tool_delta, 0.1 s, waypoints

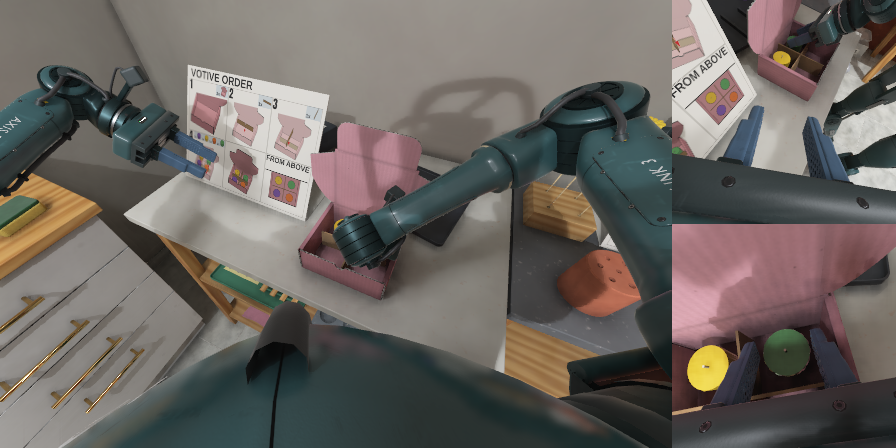R 93 445 353, 29 73 62, 90 0 -43, 51. L -249 293 406, 82 57 -8, -9 0 -100, 40. Base. Head -9 49. Camera 505, 0 76 65, 100 0 0

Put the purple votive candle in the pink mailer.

R534500464500500500515 L500501500500499499500 B500500500 E501500
